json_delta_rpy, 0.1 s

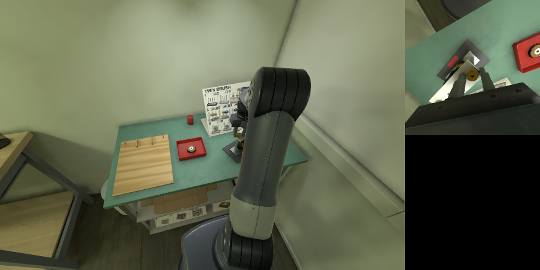R 493 -202 982, 0 0 -100, 18 98 0, 35. Base. Head -16 46. Camera 19 131 1543, 67 -19 -72, -28 -96 0

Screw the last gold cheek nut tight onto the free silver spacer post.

{"arm": {"position": {"x": -0.5, "y": -0.6, "z": 0.3}, "rotation": {"roll": 0.0, "pitch": 0.1, "yaw": 0.9}, "grip": 0.37}}
